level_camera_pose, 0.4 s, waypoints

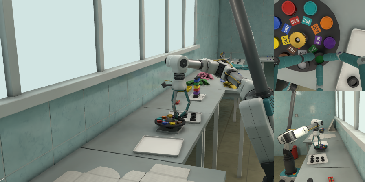R 218 474 1546, -1 100 0, 55 0 84, 19, tips 0 -18 200, 13 7 197, -12 7 196. Base. Camera 1361, 0 21 98, 100 2 0
R555618637499600500555500584019t500500500i500500500m500500500 B500500500

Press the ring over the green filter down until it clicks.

R555622637500600500555500584018t500506497i498499500m501499500
